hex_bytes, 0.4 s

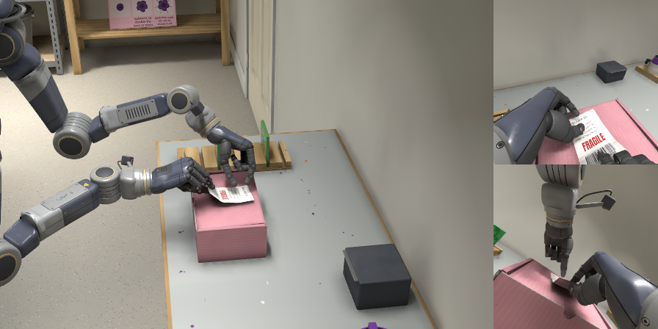R -88 920 1390, 78 62 11, 61 -79 9, 0, tips 16 39 123, 17 50 124, 6 45 63, -10 43 56, -22 42 51. L -16 921 1421, 11 82 -56, -99 4 -13, 7, tips 15 -31 125, 15 -63 125, 7 -43 74, -10 -40 66, -22 -39 59. Base. Camera 1041, 0 53 85, 100 0 0

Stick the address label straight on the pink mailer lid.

8007F88027F17FE800FFF80080080080080080080080080080080080080080080083582392E800800800EF0800800800800800800800800800800800800800800800800800800
